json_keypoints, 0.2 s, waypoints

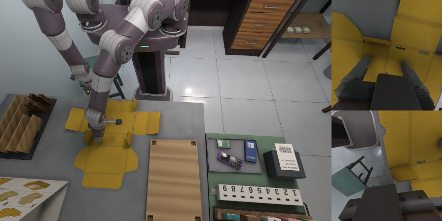R 289 -202 41, 1 -1 -100, 100 5 1, 0. L 493 -139 18, 2 -27 -96, -100 -5 0, 92. Base. Camera 730 231 799, -45 -6 -89, -10 99 -1
{"right": {"points": [287.7, -200.6, 160.6, 278.7, -202.0, 40.5, 298.7, -201.1, 40.7]}, "left": {"points": [491.5, -107.1, 133.6, 437.6, -142.0, 17.9, 549.2, -136.0, 18.1]}, "base": [0.0, 0.0, 0.000]}

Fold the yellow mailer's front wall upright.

{"right": {"points": [296.6, -199.5, 167.2, 287.8, -200.8, 47.1, 307.8, -199.8, 47.3]}, "left": {"points": [490.0, -106.4, 123.3, 436.3, -141.2, 7.4, 547.9, -135.1, 7.7]}}
